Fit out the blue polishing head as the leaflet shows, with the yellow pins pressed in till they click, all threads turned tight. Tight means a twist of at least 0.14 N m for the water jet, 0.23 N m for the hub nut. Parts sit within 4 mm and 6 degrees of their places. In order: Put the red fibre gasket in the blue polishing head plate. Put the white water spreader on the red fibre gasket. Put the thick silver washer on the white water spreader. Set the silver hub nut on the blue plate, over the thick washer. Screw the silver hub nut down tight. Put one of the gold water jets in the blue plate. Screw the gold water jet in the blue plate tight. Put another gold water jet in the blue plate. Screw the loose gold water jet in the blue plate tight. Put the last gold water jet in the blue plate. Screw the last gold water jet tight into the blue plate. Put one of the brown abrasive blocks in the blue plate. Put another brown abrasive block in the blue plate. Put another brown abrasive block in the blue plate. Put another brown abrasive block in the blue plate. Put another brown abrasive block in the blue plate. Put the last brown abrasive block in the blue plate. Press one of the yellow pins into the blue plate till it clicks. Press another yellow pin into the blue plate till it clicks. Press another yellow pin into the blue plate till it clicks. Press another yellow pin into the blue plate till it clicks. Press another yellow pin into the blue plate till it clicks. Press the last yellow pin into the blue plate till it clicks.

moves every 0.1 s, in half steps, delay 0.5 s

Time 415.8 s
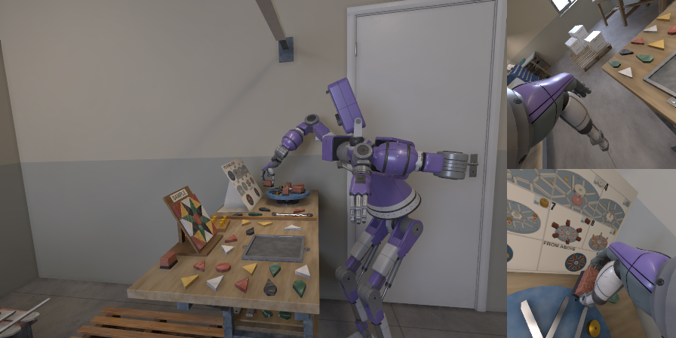C508 R518589724500600500426500567053t515511625i523579625m506580625r490543556e593499736 L584576501500600500538500593096t515512623i521394624m504394625r487393622e667538506

R501504498
R503506495
R507504493
R509502491
R510502492
R509502491
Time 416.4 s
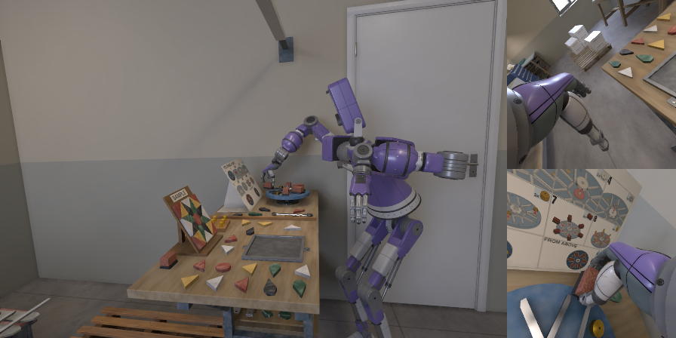C508 R518591724500600500426500567053t515511625i523579625m506580625r490543556e592500737 L584576501500600500537500593096t515512623i521394624m504394625r487393622e667538506

R509502491
R510502490
R511500491
R511500491
